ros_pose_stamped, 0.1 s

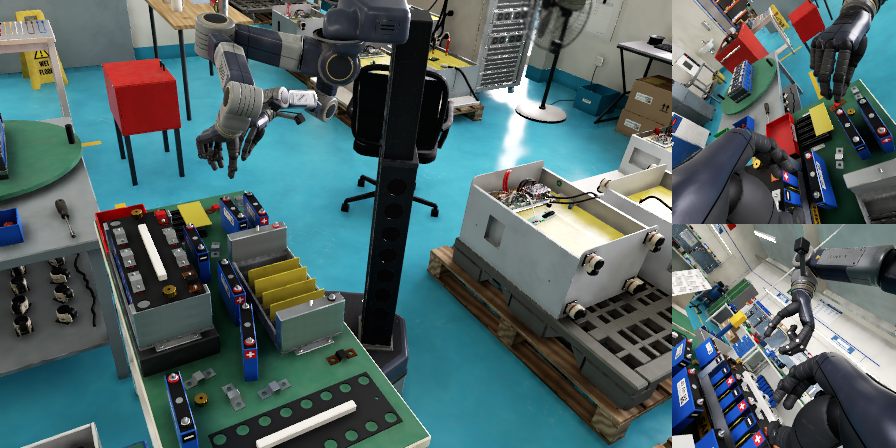R 325 226 303, 30 61 -73, 8 75 65, 20, tips 15 30 124, 24 64 125, 6 64 125, -10 40 66, -22 39 60. L 333 409 355, 0 0 -100, -71 71 0, 40, tips 15 -19 124, 24 -74 126, 6 -74 125, -10 -40 66, -21 -39 59. Base. Camera 53 1536 962, 1 -83 -55, -100 -4 6
right_pose: {position: {x: 0.3247, y: 0.2262, z: 0.3031}, orientation: {x: 0.089, y: 0.927, z: 0.340, w: 0.131}}
right_gripper: {position: 0.0196}
right_thumb: {thumb_x: 0.0152, thumb_y: 0.0297, thumb_z: 0.1240}
right_index: {index_x: 0.0238, index_y: 0.0644, index_z: 0.1252}
right_middle: {middle_x: 0.0062, middle_y: 0.0643, middle_z: 0.1249}
right_ring: {ring_x: -0.0100, ring_y: 0.0400, ring_z: 0.0663}
right_little: {little_x: -0.0215, little_y: 0.0392, little_z: 0.0597}
left_pose: {position: {x: 0.3330, y: 0.4094, z: 0.3552}, orientation: {x: 0.384, y: -0.923, z: 0.002, w: 0.000}}
left_gripper: {position: 0.0401}
left_thumb: {thumb_x: 0.0151, thumb_y: -0.0191, thumb_z: 0.1240}
left_index: {index_x: 0.0235, index_y: -0.0741, index_z: 0.1256}
left_middle: {middle_x: 0.0062, middle_y: -0.0744, middle_z: 0.1253}
left_ring: {ring_x: -0.0098, ring_y: -0.0403, ring_z: 0.0664}
left_little: {little_x: -0.0209, little_y: -0.0392, little_z: 0.0592}
base: {forward: 0.0000, left: 0.0000, turn_left: 0.000}

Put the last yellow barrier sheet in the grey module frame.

right_pose: {position: {x: 0.3311, y: 0.2158, z: 0.2813}, orientation: {x: 0.123, y: 0.943, z: 0.288, w: 0.113}}
right_gripper: {position: 0.0195}
right_thumb: {thumb_x: 0.0150, thumb_y: 0.0301, thumb_z: 0.1243}
right_index: {index_x: 0.0239, index_y: 0.0646, index_z: 0.1252}
right_middle: {middle_x: 0.0062, middle_y: 0.0645, middle_z: 0.1250}
right_ring: {ring_x: -0.0100, ring_y: 0.0400, ring_z: 0.0668}
right_little: {little_x: -0.0211, little_y: 0.0392, little_z: 0.0604}
left_pose: {position: {x: 0.3328, y: 0.4094, z: 0.3553}, orientation: {x: 0.384, y: -0.923, z: 0.002, w: 0.000}}
left_gripper: {position: 0.0402}
left_thumb: {thumb_x: 0.0152, thumb_y: -0.0190, thumb_z: 0.1240}
left_index: {index_x: 0.0233, index_y: -0.0741, index_z: 0.1248}
left_middle: {middle_x: 0.0061, middle_y: -0.0745, middle_z: 0.1259}
left_ring: {ring_x: -0.0101, ring_y: -0.0402, ring_z: 0.0659}
left_little: {little_x: -0.0211, little_y: -0.0392, little_z: 0.0595}
base: {forward: 0.0000, left: 0.0000, turn_left: -0.001}
